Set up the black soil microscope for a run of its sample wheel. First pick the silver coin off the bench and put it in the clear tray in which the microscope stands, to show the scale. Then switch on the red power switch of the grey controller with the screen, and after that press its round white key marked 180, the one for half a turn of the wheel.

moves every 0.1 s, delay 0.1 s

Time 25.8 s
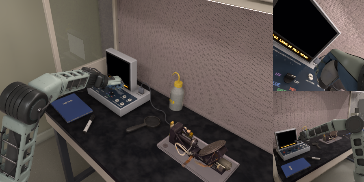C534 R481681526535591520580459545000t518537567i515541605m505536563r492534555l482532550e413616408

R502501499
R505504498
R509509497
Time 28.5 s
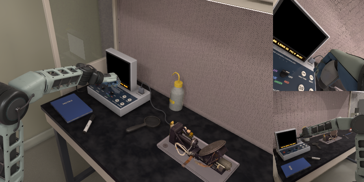C534 R476672518535591520579459545000t518537567i515539604m505536563r492534555l482532550e398612402

R498498499
hold
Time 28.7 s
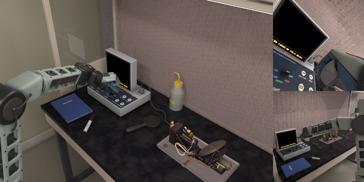C534 R476672518535591520580459545000t518537567i515539604m505536563r492534555l482532550e398612402

Ri500499500
hold
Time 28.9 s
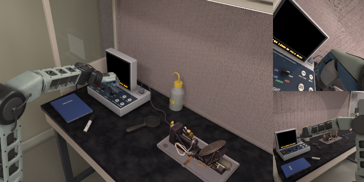C534 R476672518535591520580459545000t518537567i515540604m505536563r492534555l482532550e398612402

Ri500499500
Ri500501500
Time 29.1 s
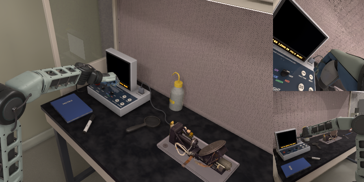C534 R476672518535591520580459545000t518537567i515539604m505536563r492534555l482532550e398612402

Rt500500504i499506502m500500501
Rt499495521i499519504m499502514r500499508l500499503
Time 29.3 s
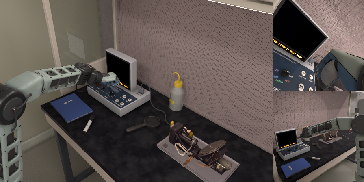C534 R476672518535591520580459545000t518537567i515539604m505536563r492534555l482532550e398612402

Rt497477535i499534503m498518533r499504528l500498517
Rt495457531i502539500m498538539r498531545l498516537
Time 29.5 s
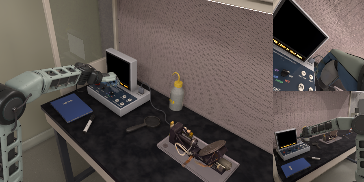C534 R476672518535591520580459545000t518537573i514545606m505536566r492533557l482532550e398612402

Rt496459516i504534496m499546527r497553537l494546536
Rt498472502m500534510r499552518l494552520
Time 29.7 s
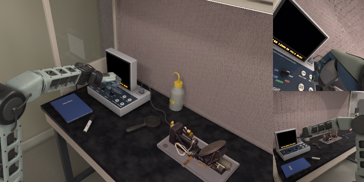C534 R476672518535591520580459545029t515518601i514568608m504551595r491537585l481531569e398612402

Rt499488498m500521501r500527502l498536501
Rr500512498l500516495
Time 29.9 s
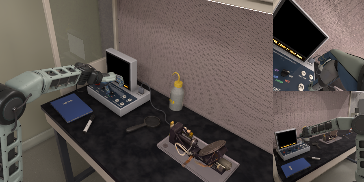C534 R476672518535591520580459545079t513492604i517585605m503583606r489584604l476576591e398612402

Rl501508496
hold
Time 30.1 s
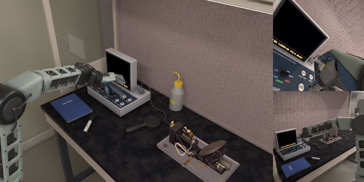C534 R476672518535591520580459545080t512490603i518586605m503588606r490587603l477581589e398612402

Rr500501500
hold
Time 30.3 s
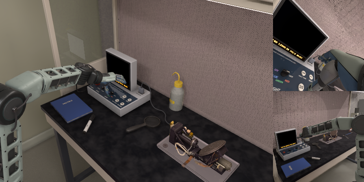C534 R476672518535591520580459545080t512490603i518586605m503590605r489590602l477587586e398612402

hold
hold
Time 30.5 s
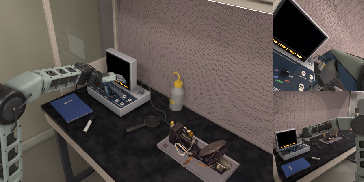C534 R476672518535591520580459545080t512489603i518586605m503590605r489590602l477587586e398612402

hold
hold
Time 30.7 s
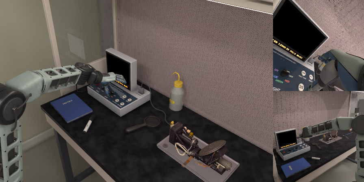C534 R476672518535591520580459545080t512489603i518586605m503590605r489590602l477587586e398612402

hold
hold
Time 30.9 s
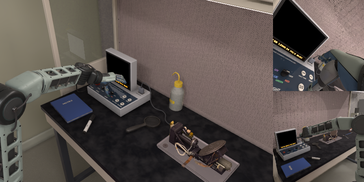C534 R476672518535591520580459545080t512489603i518586605m503590605r489590602l477587586e398612402

hold
hold
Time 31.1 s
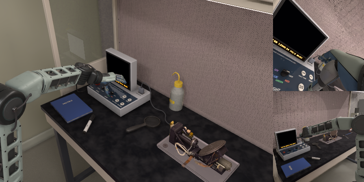C534 R476672518535591520580459545080t512489603i518586605m503590605r489590602l477587586e398612402

hold
hold
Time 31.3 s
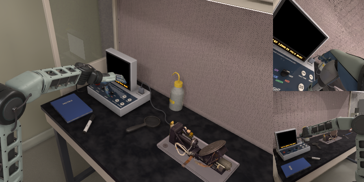C534 R476672518535591520580459545080t512489603i518586605m503590605r489590602l477587586e398612402

hold
hold
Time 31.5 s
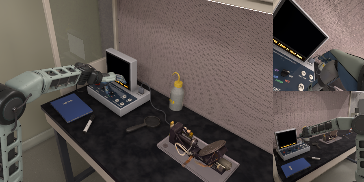C534 R476672518535591520580459545080t512489603i518586605m503590605r489590602l477587586e398612402

hold
hold
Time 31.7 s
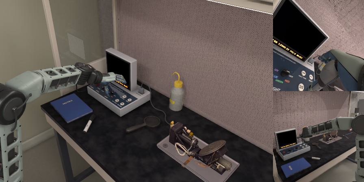C534 R476672518535591520580459545080t512489603i518586605m503590605r489590602l477587586e398612402

hold
hold
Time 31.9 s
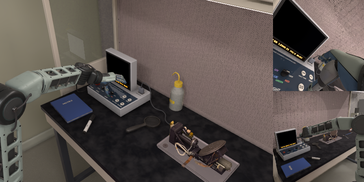C534 R476672518535591520580459545080t512489603i518586605m503590605r489590602l477587586e398612402

hold
hold
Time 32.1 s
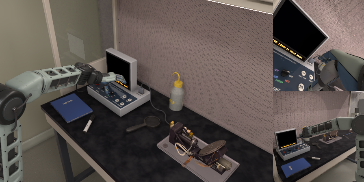C534 R476672518535591520580459545080t512489603i518586605m503590605r489590602l477587586e398612402

hold
hold
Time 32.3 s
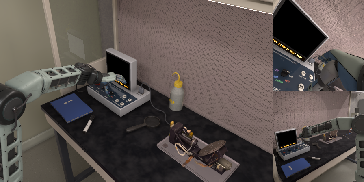C534 R476672518535591520580459545080t512489603i518586605m503590605r489590602l477587586e398612402

hold
hold
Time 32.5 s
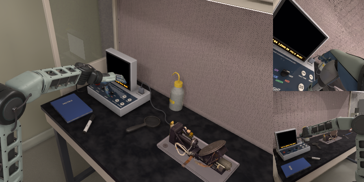C534 R476672518535591520580459545080t512489603i518586605m503590605r489590602l477587586e398612402

hold
hold
